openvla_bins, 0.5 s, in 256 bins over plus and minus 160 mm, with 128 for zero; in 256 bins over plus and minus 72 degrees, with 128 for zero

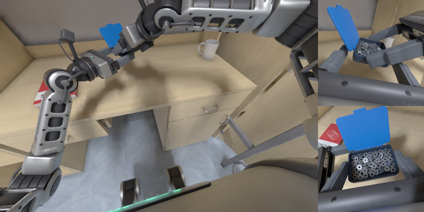R -118 -218 390, -66 -2 75, 60 -63 50, 92. L -136 -196 388, 59 -62 51, 81 46 -37, 88. Camera 347, 0 -64 -77

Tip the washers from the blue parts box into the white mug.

145 122 135 128 132 129 189 104 151 108 128 128 128 204
